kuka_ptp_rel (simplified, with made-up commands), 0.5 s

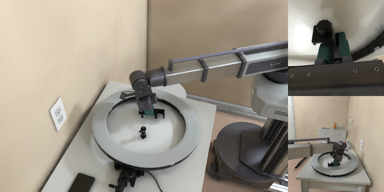R joints -33 143 142 5 -104 -160, 581 359 795, -25 -6 -97, 22 -97 0, 14. Torso joints 502. Camera 379 1099 1680, 21 -67 -72, -95 -30 1

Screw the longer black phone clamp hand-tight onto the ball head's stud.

GRIP(0.0)
SET_torso({t1 21.5})
